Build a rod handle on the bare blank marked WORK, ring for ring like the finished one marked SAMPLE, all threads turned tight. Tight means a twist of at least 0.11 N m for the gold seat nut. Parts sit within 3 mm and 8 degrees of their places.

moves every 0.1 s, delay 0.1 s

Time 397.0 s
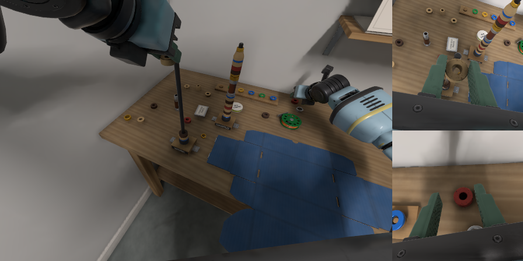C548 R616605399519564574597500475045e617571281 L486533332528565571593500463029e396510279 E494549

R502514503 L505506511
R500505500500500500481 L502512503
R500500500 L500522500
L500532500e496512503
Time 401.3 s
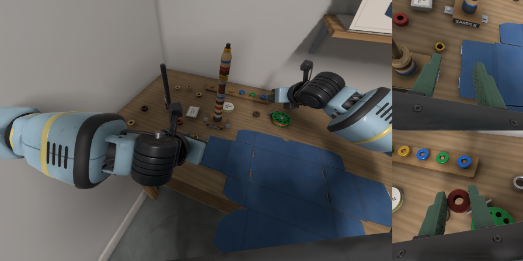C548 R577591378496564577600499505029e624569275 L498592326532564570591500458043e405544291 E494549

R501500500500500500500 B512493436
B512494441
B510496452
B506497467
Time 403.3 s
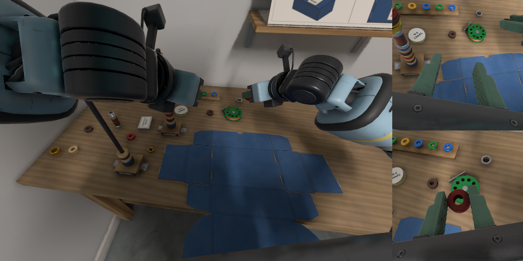C549 R540573359475564573595500532029e616567284 L493550330532564570591500459043e399521285 E494549

R456479476500491500500 L461477531
R457479477500491500500 L460482532500498500500e478500485
R457479477500490500500 L458486533500497500500e482501487
R457479476500490500500 L459486533e485502489
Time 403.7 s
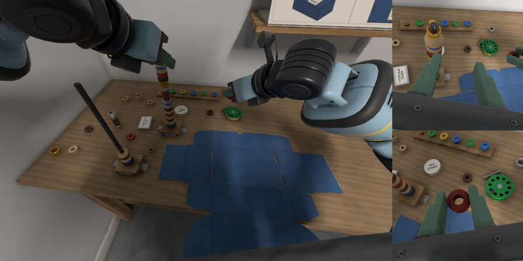C549 R521564348465564569589500545029e606565292 L477539342530564570592499461043e389519279 E494549

R457479476500491500500 L459486533500498500500
R457478477500491500500 L459486532500497501500
R457478477500490500500 L459488533
R457479476500490501500 L459491534501498500500
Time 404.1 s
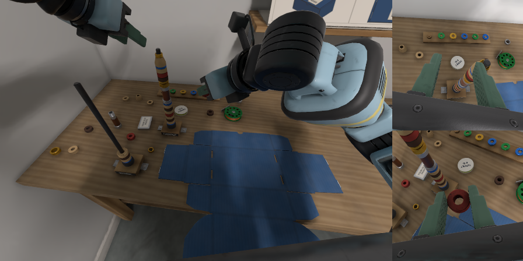C549 R502555338456564563582499558029e592560301 L459533357527565571593500464043e384520275 E494549

R457480476499491501500 L461501535501498500500
R457479477499491500500 L466513535500498500500
R456479477500490500500 L476530531500498500500e501514505
R457479476501490500500 L487542526e501516505
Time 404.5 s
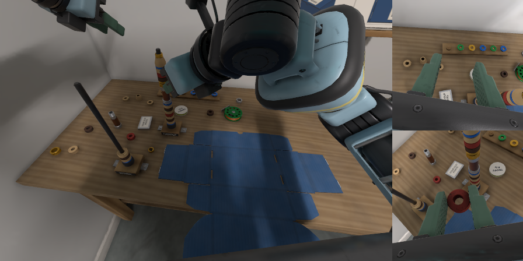C549 R483546328448565556573500569029e576552307 L443533372526565572594500467043e384524276 E494549

R458479476500491501500 L496549520
R457478476500491501500 L502552515
R456479476500490500500 L504554513
R460480477500491500500 L505553513
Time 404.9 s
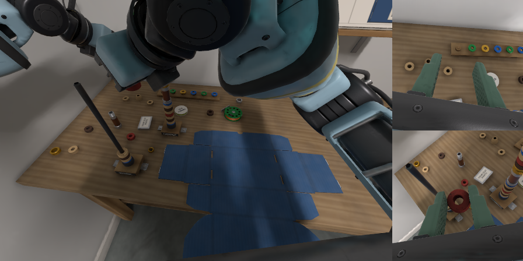C549 R464537317440564548562500578029e559544309 L439554382525565572595500468043e384533279 E494549

R476488486500495500500 L506552513
R492496496 L505553513
L506553513e511522507
R501500501 L505552513e513522507
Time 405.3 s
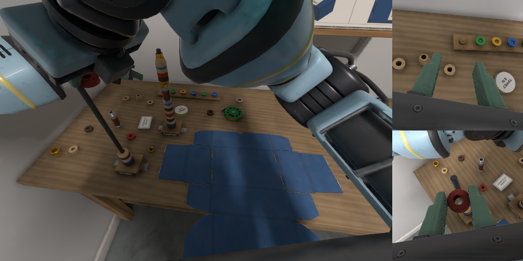C549 R453531311437565543556500583029e549539308 L442577388525564572595500468043e388544282 E494549

L504550513e515522507
L503546511
L502528507
L501509502
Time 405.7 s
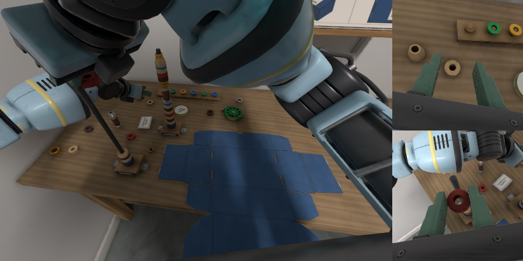C549 R453531311437565543556500583029e549539308 L443599393525564572595500468043e395553286 E494549

hold
hold
hold
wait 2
L500499500
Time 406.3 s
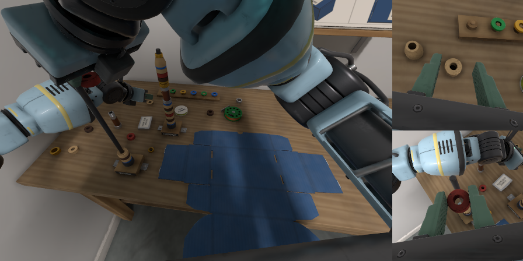C549 R453531311437565543556500583029e549539308 L444601393524564573595500468043e395555286 E494549

hold
hold
hold
R489501505 L501507504
R479502510 L502514508
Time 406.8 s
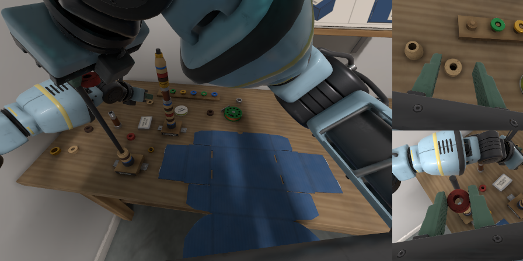C549 R453531311437565543556500583029e549539308 L444601393524564573595500468043e395555286 E494549

R474503512 L503520510
R476503511 L502522510
R485506506 L502519506
R496511501e498511500 L500513503
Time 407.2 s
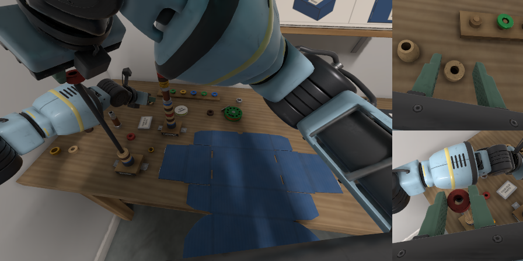C549 R443532316437565542556500583029e542538306 L445609397525564572595500468043e401559288 E494549

R500520499 L500507501
R500529500 L501503500500500500483
R499541499
R500547499
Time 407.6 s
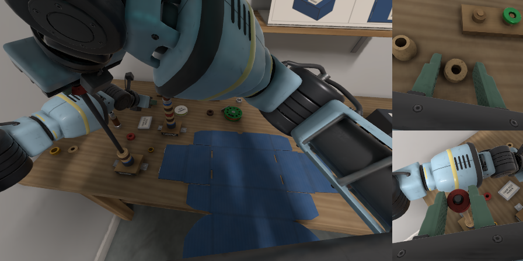C549 R442541316437564543556499583029e542544307 L445612398524564573595500468042e403561288 E494549

R500550499500499501500
R500550499
R500549498 L500500500500500500496
R500549498
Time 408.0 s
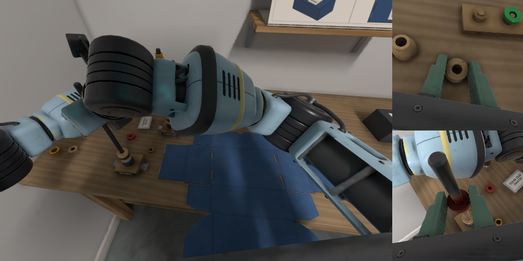C549 R442562317436564542555500583029e547557306 L445612398524564573595500468029e403561288 E494549

R500550498e507531493
R500548498e506531491
R499539498
R499527498499499500514
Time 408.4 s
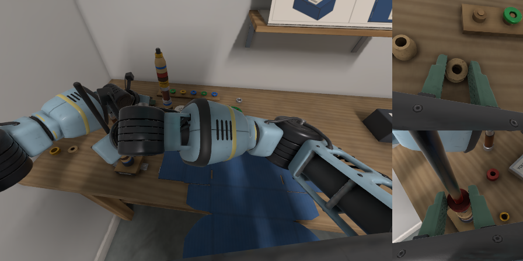C549 R442583317436564543556499583029e550570303 L445612398524564573595500468029e403561288 E494549

R499515498
R500505499
hold
hold
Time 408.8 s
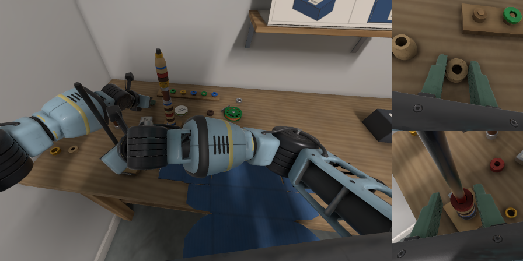C549 R442591316436564542555500583043e551575302 L445612398524564573595500468029e403561289 E494549

hold
hold
R510498494 L499487500
R521495488 L499474498
R532494487 L497463491
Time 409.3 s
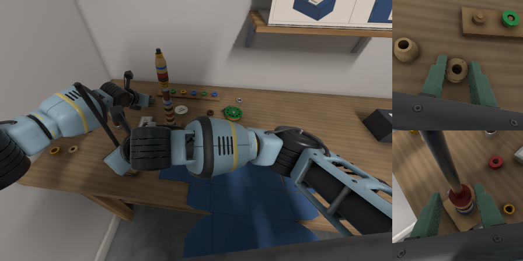C549 R445590314436564542555500583043e553575302 L445609398524564573595500468029e403560288 E494549

R539496492500499500500 L494459482
R541501504500498500500 L491458475
R541504515500497500500 L491460471e468477482
R540505521500497499500 L490461470
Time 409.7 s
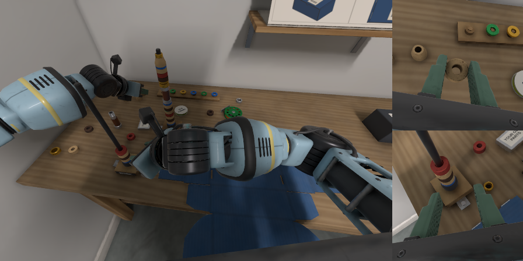C549 R461589314435564541554500584043e568575302 L442592390524564573595500468029e392552284 E494549

R539505521500497499500 L490462469
R536505519500497500500 L490465471
R531504516 L492469475
R519502510499499500500 L496481485
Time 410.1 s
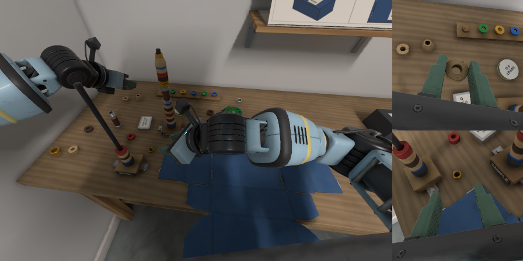C549 R478591322434564539550500587043e588573299 L437575377524564573595500468029e380543276 E494549

R506501504
hold
hold
L500500500
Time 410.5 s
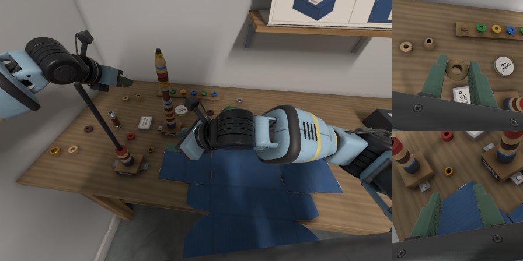C549 R481591324433564538550500587043e593572297 L437572374525564573595500468029e377541273 E494549

hold
B495500503
B483501511
B468502522
R500498495501500500500 B457502529
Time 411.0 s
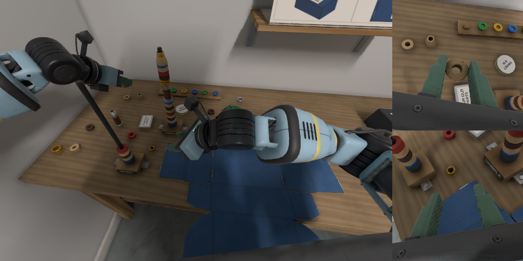C549 R481592323433564538550501587043e593571296 L437573374524565572595500468029e377541272 E494549

R500498496 B455502530
B462501525
B477501516
hold
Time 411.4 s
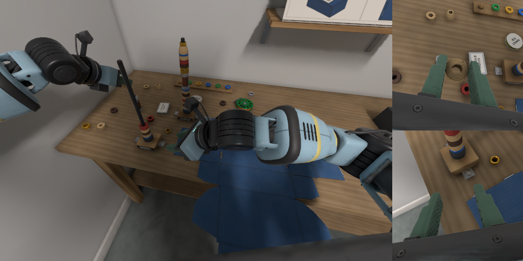C548 R481591324433564538550500587043e593572298 L437572375525564573595500468029e377542274 E494549

hold
hold
hold
hold
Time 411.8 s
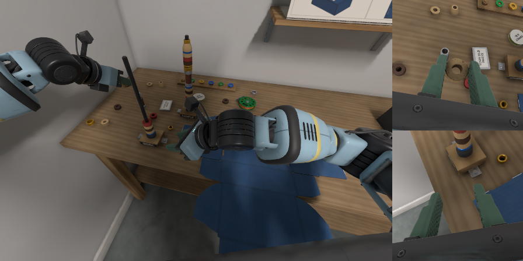C549 R481592324433564538550500587043e593571296 L437573374525564572595500468029e377541272 E494549

hold
hold
hold
hold
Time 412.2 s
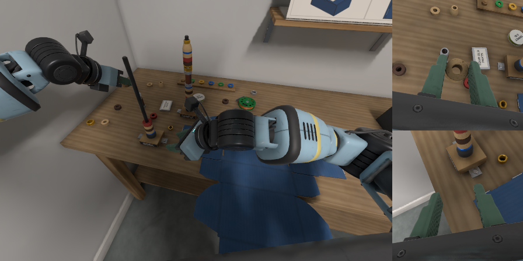C549 R481591324433564538550500587043e593572297 L437572374525564573595500468029e377541273 E494549

R513502518500508500500 L501488487
R525505536500515500500 L502477474
R530505542500518500500 L502468466500499500500
R530505542500518500500 L502467463
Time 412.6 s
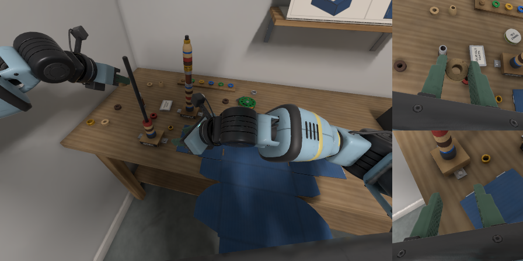C549 R486592331438564545559500581043e596572296 L437567369525564573595500468029e375539270 E494549

R530505542500518500500 L504465463
R530506542500518500500 L506465463
R530505542501518500500 L511465464499499500500
R530505542501518499500 L517465465e500480495
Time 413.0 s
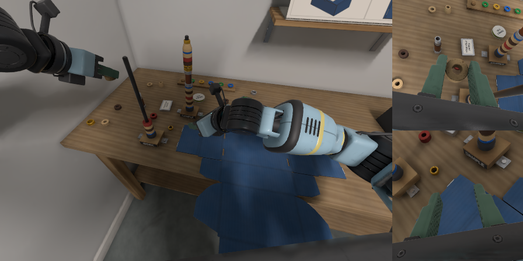C549 R500595350452564560578501562043e599572294 L439552353524564573595500469029e369534263 E494549

R530505541500518499500 L524465469e506475501
R530505541500519500500 L529468474
R530505542500519500500 L529474481500499500500
R530506542500518500500 L524481487
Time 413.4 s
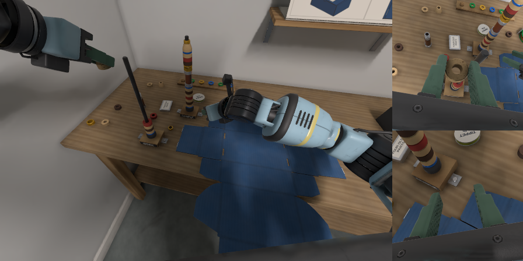C549 R513597368470564571592500538043e598572295 L448538339523564573595500470029e371524263 E494549

R530504541501518500500 L514490493
R530504541501518499500 L505497498
R530504541501518499500
R527504538500517500500
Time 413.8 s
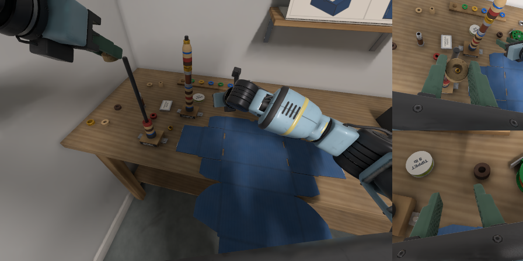C549 R526599386491564576599500512043e593572297 L455533336523564573596500471029e375520266 E494549

R517503523500510500500
R506500508
hold
hold
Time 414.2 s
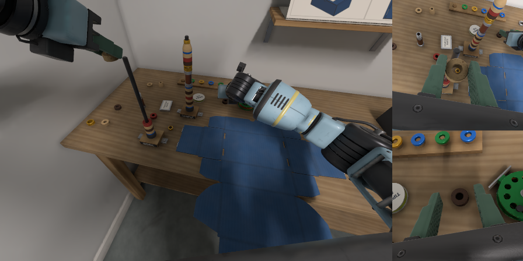C549 R534601396503565576600500496043e587571300 L455533336523564573596500470029e375520266 E494549

hold
hold
R499512508 L502501509
R498523515 L505502519
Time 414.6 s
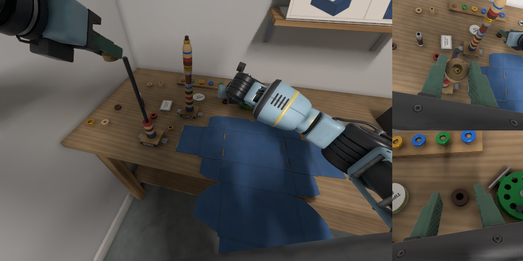C549 R534601397503564577600500496043e587571300 L455533336523564573596500471029e375520266 E494549

R498527513 L506504524
R499523508 L505504522
R500514502 L503506512
R500504500500500500482 L501510503
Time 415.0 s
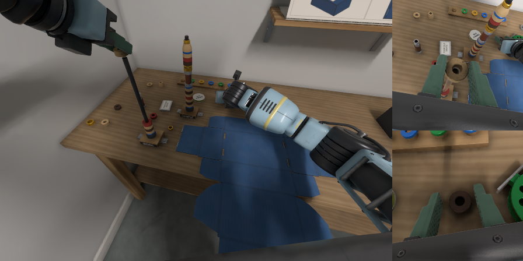C549 R534611401503565576600500496043e582574300 L457534345523564573596500470029e379521271 E494549

L500518500
L500527500
L500537500e495514499
L500544500
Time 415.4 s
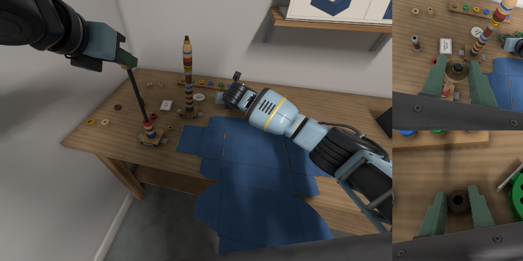C549 R534612402503565576600500496029e582574300 L457542346523564573596500471029e378525272 E494549

L500547500
L500548500
L500548500
L500548499
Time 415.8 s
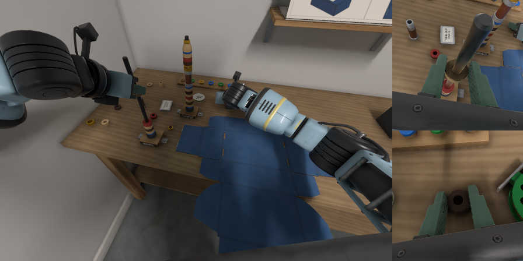C549 R534611402503565576600500496029e582574300 L457564346523564573596500471029e376534272 E494549

L500547499
L500545499
L501536500
L500526500500500500514
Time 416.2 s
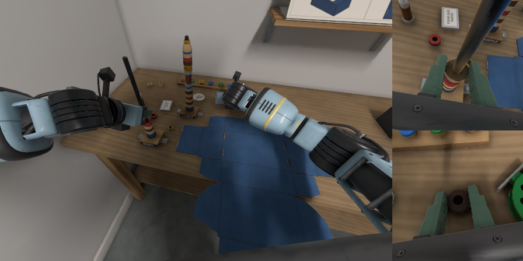C549 R534611402503565576600500496029e582574300 L457582345523564573596500471029e376545272 E494549

L500513499
L500505500
hold
L500500500
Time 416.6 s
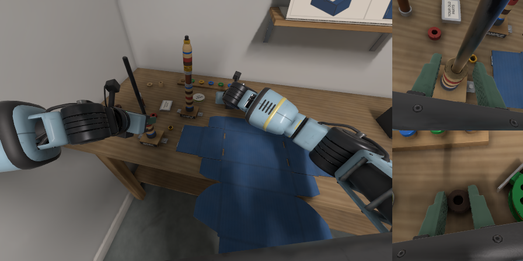C549 R534611402503565576600500496029e582574300 L457589345523564573596500471043e376549272 E494549

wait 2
R500489500 L495496486e492494492
R498478498 L489493474
R490471490500497500500 L477491483500498500500
R481473482500493500500 L467491501500495500500
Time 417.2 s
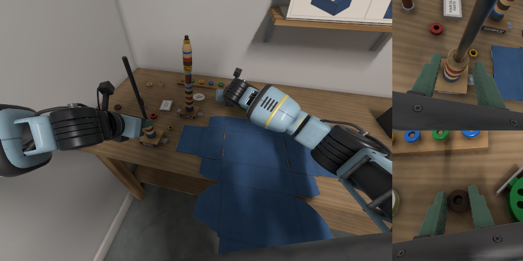C549 R533607401502564576600500497029e582573300 L455588340522564573596500471043e373547268 E494549

R474478476500490500500 L462492520500493500500
R470484472500489500500 L461493533500492500500
R469488470500489500500 L462494538500492500500
R469488470499488500500 L461493538500491500500
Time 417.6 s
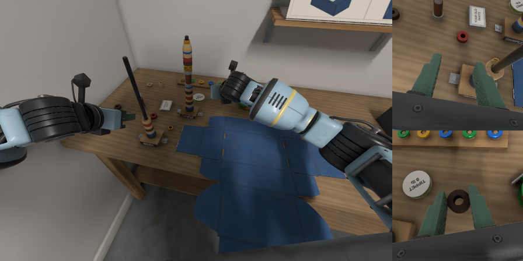C549 R523597391493564576600500510029e586571300 L440584347516564575598500480043e368545262 E494549

R471489473499489500500 L462493538500491500500
R475490477500491500500 L462493538500492500500
R485495486500495500500 L462493537500492500500
R494498495 L462493537500492501500e509493512
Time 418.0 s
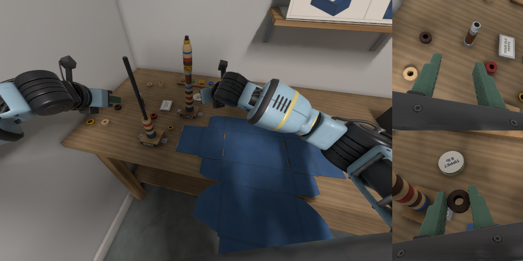C549 R510592380481564574597500525029e587570300 L423581363506564576600500492043e369544264 E494549

L463494537500492501500
L466494533500493500500
L479497520500495500500
R500500500500499500500 L493498507
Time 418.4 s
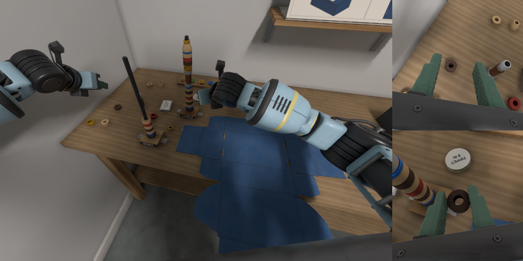C549 R509591378480564574596500527029e586570300 L407579379497565576600500504043e373542269 E494549

hold
hold
hold
hold
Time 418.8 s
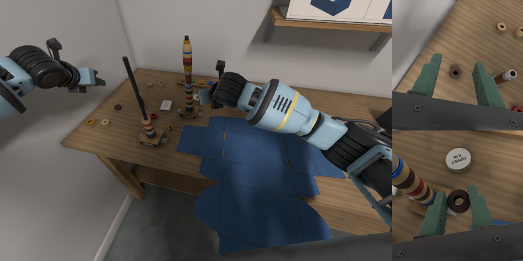C549 R509591378479564574596500528029e587570300 L405578381496565576600500506043e374542270 E494549

L500501500
L501502500
hold
hold
hold
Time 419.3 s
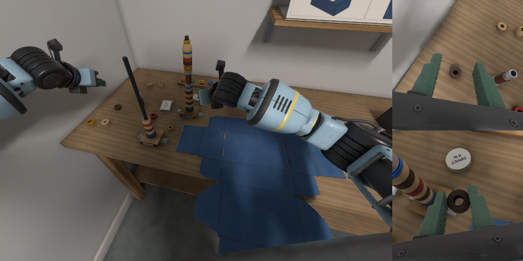C549 R509591378479564574596500528029e587570300 L406579381496565576600500506043e374542270 E494549

B503499495
B512497481
B524494463
B533492449
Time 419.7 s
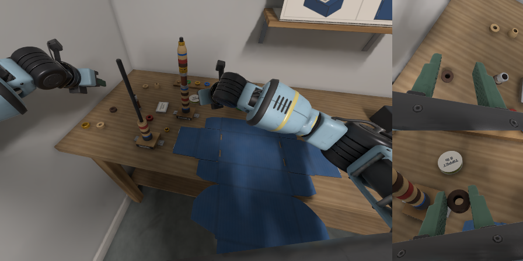C548 R509591379479564574596499527029e585570301 L406578381496564577600500506043e373543268 E494549

B536491444
L500500501500500500500 B532491449
B524493461
B512497480
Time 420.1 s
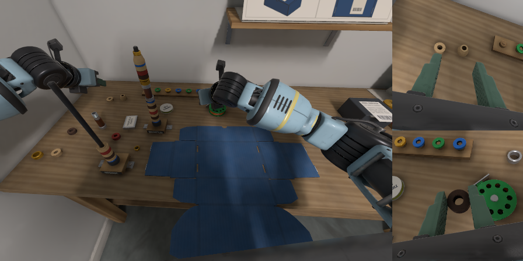C549 R509592378479565573596500528029e585570299 L406579381496565576600500506043e373542266 E494549

hold
hold
hold
hold
